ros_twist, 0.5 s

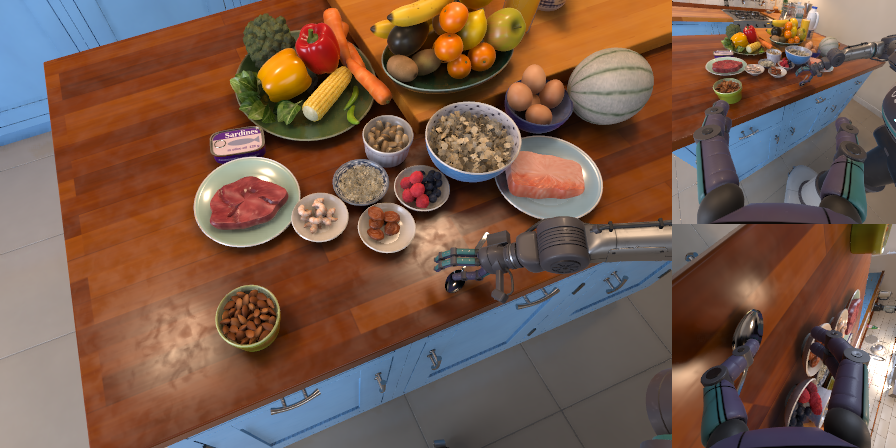R 279 -337 35, 74 21 -64, 62 18 77, 42, tips 0 -27 96, 8 27 97, -8 27 97. L 308 108 244, 13 -95 -30, -99 -15 5, 83, tips 0 50 96, 8 -49 97, -8 -49 97. Camera 299 4 721, 23 -44 -87, -92 -39 -4

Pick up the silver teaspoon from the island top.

right_twist: {linear: {x: 0.051, y: -0.035, z: 0.001}, angular: {x: 0.00, y: 0.01, z: -0.55}}
right_gripper: {position: 0.047}
right_thumb: {thumb_x: 0.000, thumb_y: -0.003, thumb_z: 0.000}
right_index: {index_x: 0.000, index_y: 0.000, index_z: 0.000}
right_middle: {middle_x: 0.000, middle_y: 0.000, middle_z: 0.000}
left_twist: {linear: {x: 0.000, y: 0.000, z: 0.000}, angular: {x: 0.00, y: 0.00, z: 0.00}}
left_gripper: {position: 0.083}
left_thumb: {thumb_x: 0.000, thumb_y: 0.000, thumb_z: 0.000}
left_index: {index_x: 0.000, index_y: 0.000, index_z: 0.000}
left_middle: {middle_x: 0.000, middle_y: 0.000, middle_z: 0.000}
